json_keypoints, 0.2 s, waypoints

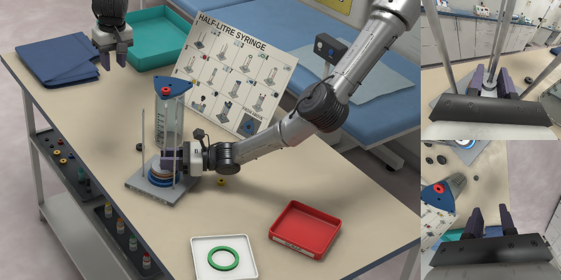R 614 -237 323, 0 0 -100, 99 -15 0, 33. L 566 -66 82, 78 -63 -5, -63 -78 0, 27. Base. Camera 1433 1037 1191, -55 -59 -59, -76 65 6
{"right": {"points": [613.9, -237.6, 443.0, 587.6, -233.4, 323.0, 640.1, -241.6, 323.0]}, "left": {"points": [472.8, 9.6, 88.4, 551.2, -84.0, 82.3, 580.8, -47.5, 82.5]}, "base": [0.0, 0.0, 0.000]}

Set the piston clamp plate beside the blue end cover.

{"right": {"points": [613.9, -236.9, 443.1, 587.6, -232.7, 323.1, 640.2, -240.9, 323.1]}, "left": {"points": [472.6, 10.3, 132.1, 554.6, -78.8, 126.3, 576.4, -52.2, 126.3]}, "base": [0.1, 0.4, 0.000]}
